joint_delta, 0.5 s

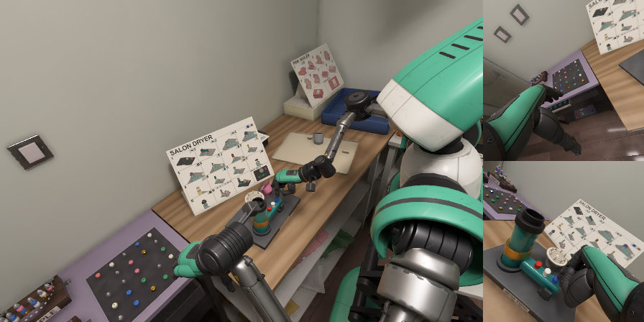R joints 94 41 -105 127 15 -72 100, 495 -20 92, 31 13 -94, 94 11 32, 0, tips 22 44 80, 17 47 124, 6 43 74, -10 40 66, -22 38 60. L joints 22 61 29 118 67 -101 12, 445 429 278, 0 0 -100, -100 0 0, 96, tips 15 12 123, 21 -106 124, 4 -106 125, -13 -107 122, -28 -104 102. Torso joints 186. Base. Camera 164 602 799, 49 -64 -59, -84 -52 -15

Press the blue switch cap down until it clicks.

R477496484483466511513500t500501500i499501500m500500501r500500500l500500500 L503502495497500502500500 B500500500
